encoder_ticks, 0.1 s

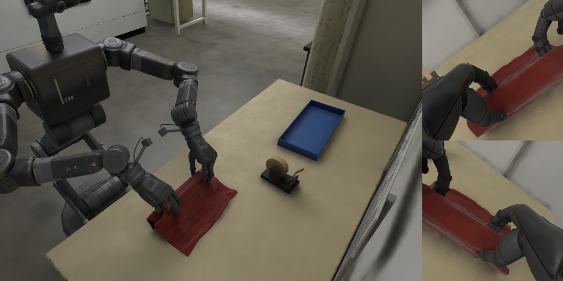R joints 84 30 -80 82 50 -55 55, 660 -83 867, 11 17 -98, 98 13 13, 41, tips 16 15 125, 24 71 125, 6 70 127, -10 43 56, -22 42 51. L joints 82 27 -77 81 49 -57 54, 660 67 868, 11 -18 -98, -98 14 -13, 40, tips 16 -12 125, 24 -68 126, 7 -66 127, -10 -43 56, -22 -42 51. Torso joints 223. Base. Camera 1103 -429 1592, -48 60 -64, 78 63 0
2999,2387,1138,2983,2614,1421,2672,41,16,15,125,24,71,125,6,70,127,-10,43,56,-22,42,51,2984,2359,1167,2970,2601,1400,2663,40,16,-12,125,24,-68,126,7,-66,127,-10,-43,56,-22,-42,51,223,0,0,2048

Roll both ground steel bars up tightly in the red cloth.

2988,2445,1148,3130,2496,1401,2766,25,19,62,109,22,52,119,5,47,117,-10,42,56,-21,42,51,2972,2415,1175,3118,2484,1376,2758,25,19,-60,109,21,-44,118,5,-42,115,-10,-43,56,-21,-41,51,223,0,0,2048
